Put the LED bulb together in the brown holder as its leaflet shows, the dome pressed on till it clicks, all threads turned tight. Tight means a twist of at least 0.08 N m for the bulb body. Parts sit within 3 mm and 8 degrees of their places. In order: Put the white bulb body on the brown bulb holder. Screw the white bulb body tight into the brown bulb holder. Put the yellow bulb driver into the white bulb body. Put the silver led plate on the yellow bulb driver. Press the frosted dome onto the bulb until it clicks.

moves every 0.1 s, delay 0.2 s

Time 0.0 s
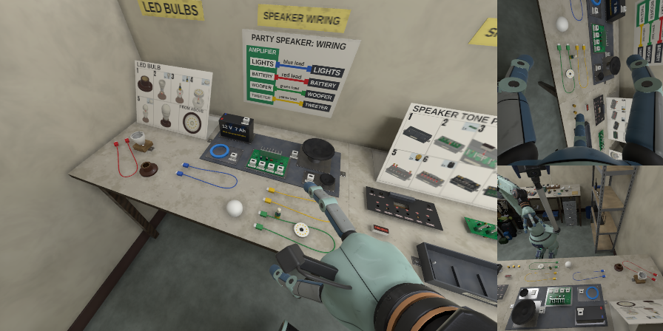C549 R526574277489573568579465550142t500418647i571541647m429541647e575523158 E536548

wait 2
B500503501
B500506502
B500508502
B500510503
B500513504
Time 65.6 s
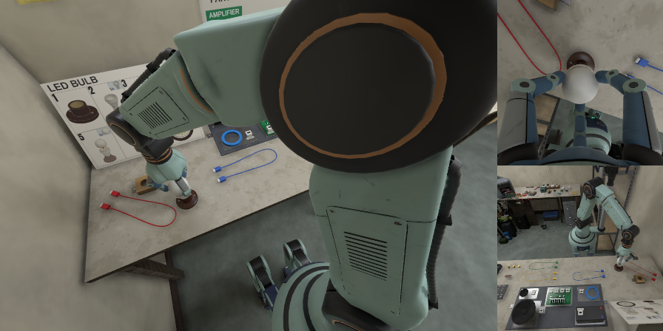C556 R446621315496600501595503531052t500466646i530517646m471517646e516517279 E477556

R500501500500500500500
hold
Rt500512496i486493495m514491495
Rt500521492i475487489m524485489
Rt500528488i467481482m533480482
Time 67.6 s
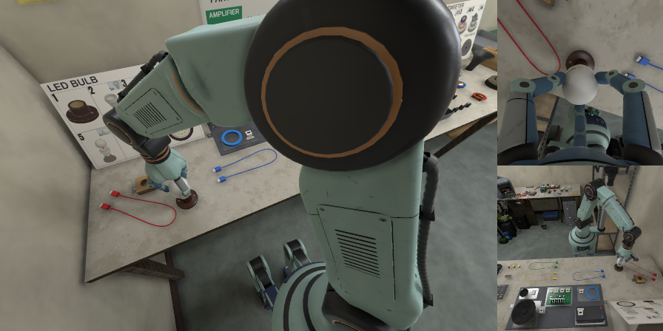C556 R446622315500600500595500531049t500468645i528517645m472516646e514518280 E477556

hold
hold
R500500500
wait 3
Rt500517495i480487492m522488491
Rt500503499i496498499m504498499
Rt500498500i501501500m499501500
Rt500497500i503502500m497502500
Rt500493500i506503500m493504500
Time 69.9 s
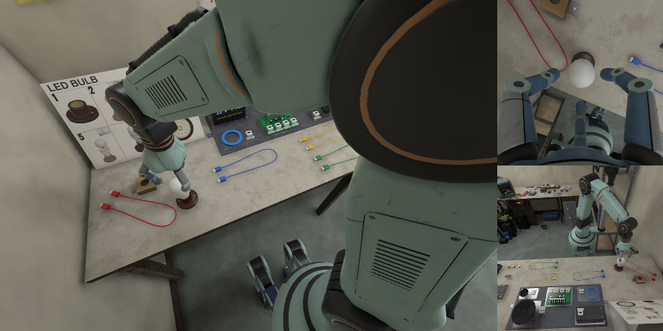C556 R447608315481598502594517531070t500457647i537522647m463522646e525513274 E477556

R519478497504500526500
R519479497504500524500
R518480498503500522500
R512485499502500517500
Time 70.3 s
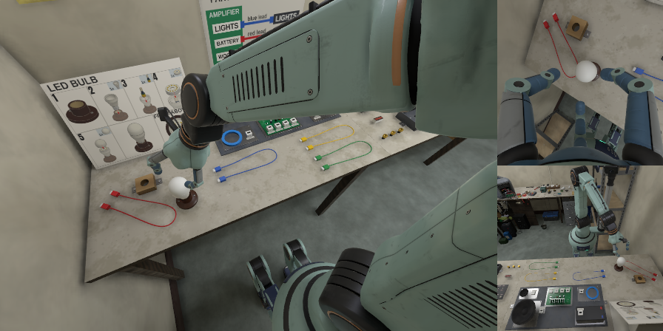C556 R454597313445583508580550533070t500457647i537522647m463522646e546506261 E477556

R505492500502500509500
hold
hold
hold
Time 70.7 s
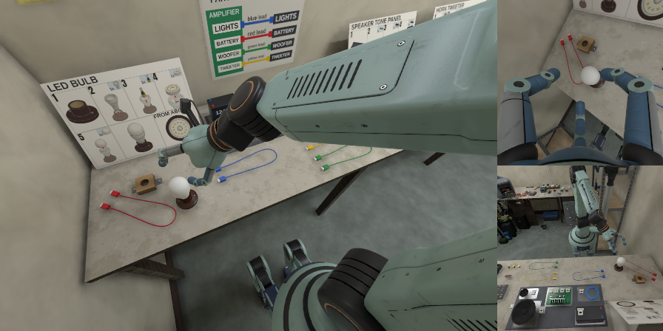C556 R458591313430570510569564535070t500457647i537522647m463522646e554506251 E477556

hold
hold
hold
hold
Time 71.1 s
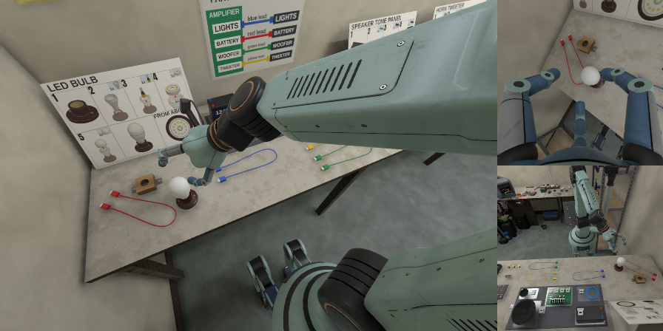C556 R458591313430571510569564535070t500457647i537522647m463522646e554506251 E477556

hold
hold
hold
hold
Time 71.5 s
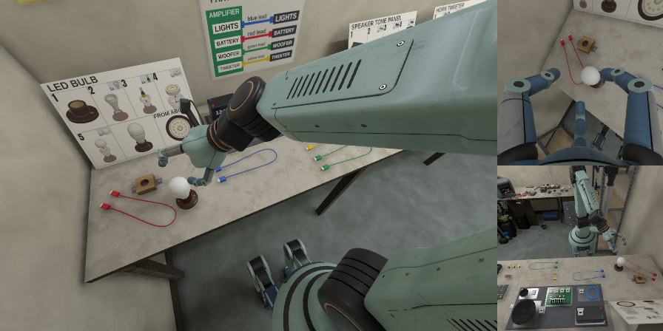C556 R458592313430571510569564535070t500457647i537522647m463522646e554506251 E477556

done
